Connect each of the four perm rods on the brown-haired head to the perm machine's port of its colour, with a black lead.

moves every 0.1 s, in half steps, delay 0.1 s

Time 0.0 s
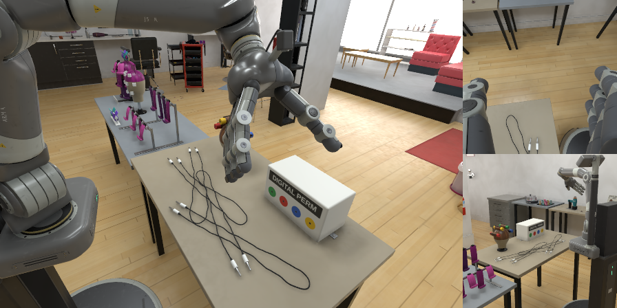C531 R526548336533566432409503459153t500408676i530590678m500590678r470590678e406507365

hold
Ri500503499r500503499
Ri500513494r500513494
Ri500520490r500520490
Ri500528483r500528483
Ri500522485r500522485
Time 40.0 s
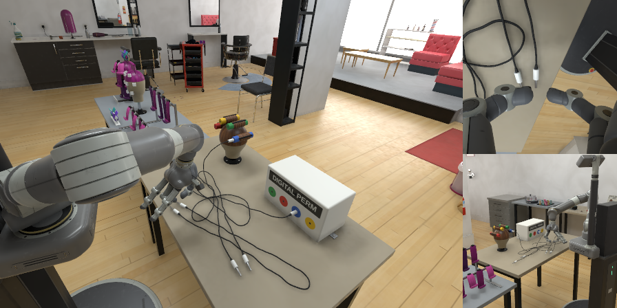C531 R457657425481598507432492427018t500478658i530623658m500520660r470624657e453553329

R500562500504508499500
R499562498504508499500e519534500
R502552499501506497500e517530500
R500542500
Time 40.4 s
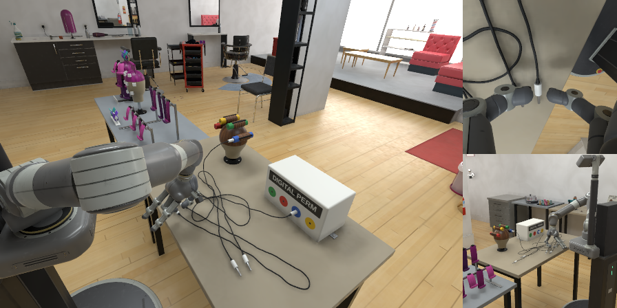C531 R457670425482598510428494431018t500478658i530623658m500520660r470624657e457558330

R500534500
R500524500
R500518500
R500514500
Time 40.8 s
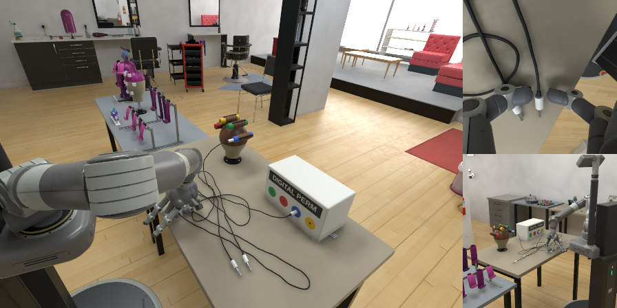C531 R458677425483598510428494431018t500478658i530623658m500520660r470624657e460562331

R500510500
R499508498
hold
R499504498t500499501
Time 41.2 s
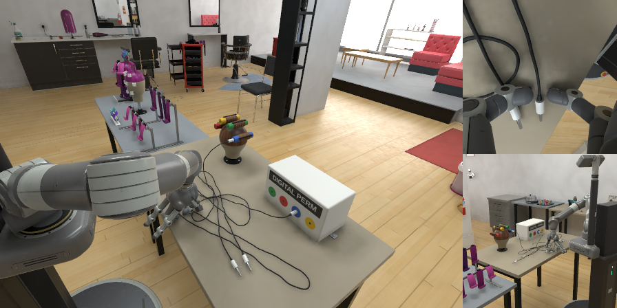C531 R458678425483598511428495431018t500479657i530623658m500520660r470624657e460563331

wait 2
Rt500504501m500495500
hold
Rt500504501m500495500
Rt500504501m500495500
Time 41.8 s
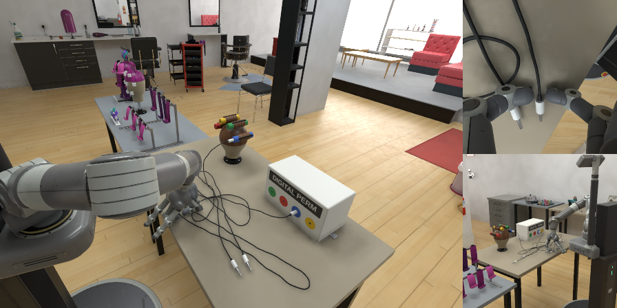C531 R458678425484598511428496431013t500480657i530623658m500516660r470624657e460563331

Rm500495500
Rt500503501m500495500
Rt500503501m500495500
Rt500504501m500495500
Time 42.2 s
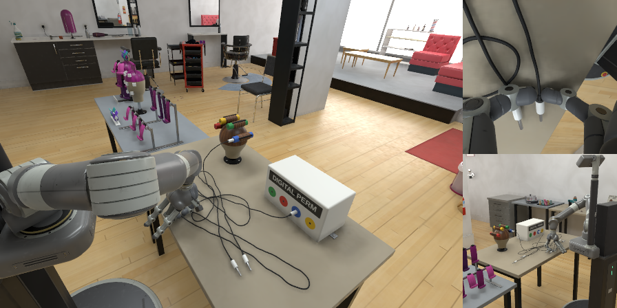C531 R458678425484598511428495431004t500484658i530623658m500511660r470624657e460563331

Rt500504500m500495500
Rt500504500m500498499
Rt500500499
Rt500503498i500499500m500494496r500498502
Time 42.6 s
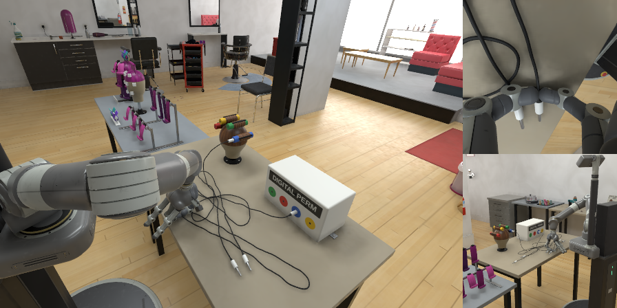C531 R458678425483598510428495431000t500486658i530623658m500508661r470624657e460563331

R497500499i500499501r500496504
R497490499i500499501r500495504
R500478500i500500499m500494497r500497503
R500466500i500499500
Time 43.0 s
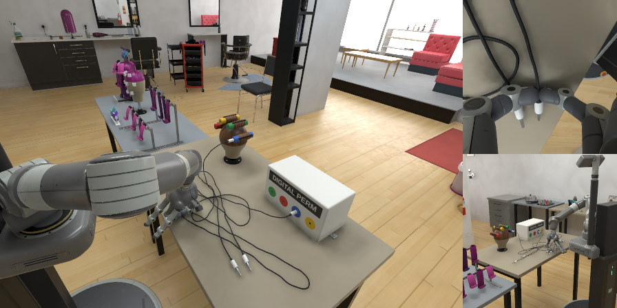C531 R457678425483598510428495431000t500486657i530621661m500508660r470621660e460563331

R500456500i500499501r500496503e485482488
R498452501i500495504r500498502
R500462500r500498501
R500482500i500497502r500498501
